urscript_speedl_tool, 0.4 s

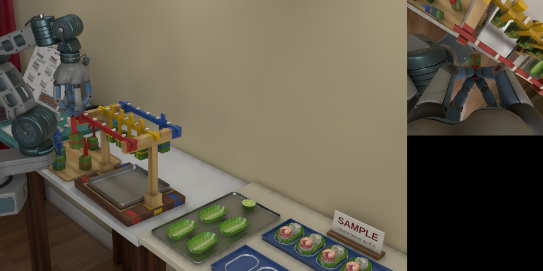R -390 557 1479, 0 100 1, 49 1 -87, 10, tips 0 -15 156, 14 0 156, 0 14 156, -13 0 156. Base. Camera 879, 1 39 92, 100 -3 0

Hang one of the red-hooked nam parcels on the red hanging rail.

speedl(in_tool([0.093, 0.270, -0.015, 0.00, -0.01, 1.16]), a=5)
rq_move(255)
set_thumb([0.000, 0.000, 0.000])
set_index([0.000, 0.000, 0.000])
set_middle([0.000, 0.000, 0.000])
set_ring([0.000, 0.000, 0.000])
set_base([0.000, 0.000, 0.000])
